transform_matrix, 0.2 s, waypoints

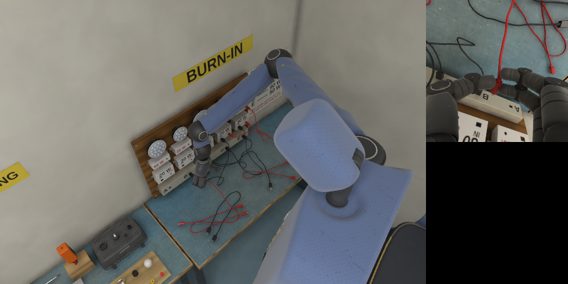R 692 -234 160, 12 -2 -99, -21 98 -4, 5, tips 0 -13 158, 15 14 159, -15 14 160. Base. Camera 8 395 1424, 47 -50 -73, -78 -61 -8
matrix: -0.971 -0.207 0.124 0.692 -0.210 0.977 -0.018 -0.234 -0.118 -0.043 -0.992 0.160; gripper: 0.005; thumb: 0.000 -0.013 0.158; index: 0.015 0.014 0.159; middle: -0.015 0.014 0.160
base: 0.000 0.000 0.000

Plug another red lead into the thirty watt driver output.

matrix: -0.987 -0.103 0.121 0.712 -0.108 0.994 -0.029 -0.259 -0.117 -0.042 -0.992 0.166; gripper: 0.000; thumb: 0.000 -0.006 0.154; index: 0.015 0.007 0.155; middle: -0.015 0.005 0.156
